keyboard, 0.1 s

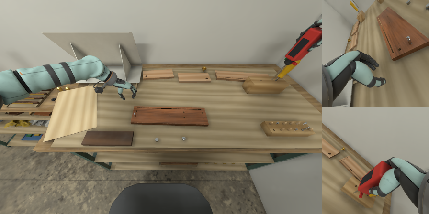R 548 191 451, -11 99 3, 2 -3 100, 34, tips 2 16 103, 16 62 105, 4 65 105. L -169 426 399, -2 100 -4, -95 -4 -31, 34, tips 13 -16 105, 18 -62 105, 4 -63 105. Base. Head 0 42. Camera 480, 0 79 62, 100 0 0

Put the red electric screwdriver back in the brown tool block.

R> x15 B 14 1 -0.1
